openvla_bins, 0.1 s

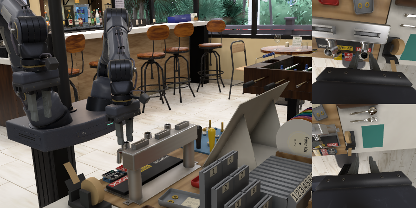R -307 28 1005, 4 97 25, -64 22 -74, 30. L -99 113 1205, 4 97 26, -63 22 -74, 30. Base. Camera 579, -4 -97 -25

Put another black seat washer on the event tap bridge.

128 128 128 128 128 128 69 131 121 130 128 128 128 70 128 128 128
